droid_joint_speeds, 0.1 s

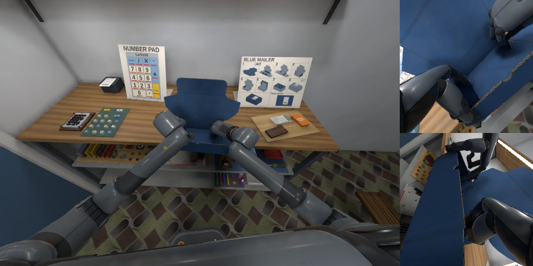R joints 5 38 -31 118 12 -42 -7, 570 -144 904, 55 -11 -83, 58 77 28, 0, tips 11 39 121, 24 51 124, 6 52 126, -14 43 56. L joints 26 22 -42 112 7 -86 35, 550 48 927, 5 13 -99, -96 29 -1, 88, tips 16 8 123, 27 -87 128, 6 -106 125, -13 -40 66. Torso joints 682. Base. Head -6 49. Camera 123 -8 1433, 65 -6 -76, -10 -100 0

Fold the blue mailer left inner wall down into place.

[-0.01, 0.01, 0.00, 0.00, 0.00, 0.01, 0.00, 1.00, 0.000, 0.000, 0.000, 0.000, 0.000, 0.000, 0.000, 0.000, 0.000, 0.000, 0.000, 0.000, 0.01, -0.02, -0.02, -0.01, -0.02, -0.01, 0.02, 0.12, 0.000, 0.000, 0.000, 0.000, 0.000, 0.000, 0.000, 0.000, 0.000, 0.000, 0.000, 0.000, 0.000, 0.000, 0.000, 0.00, 0.00, 0.00]
